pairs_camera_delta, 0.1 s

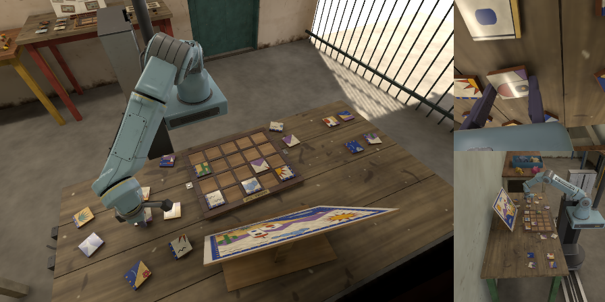R -248 211 671, 3 66 75, 31 70 -64, 51. Base. Camera 656, -4 -66 -75

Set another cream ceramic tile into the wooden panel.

position x=+5 y=-19 z=-13 rotation rx=-0.2 ry=-3.2 rz=-3.6 grip=-5
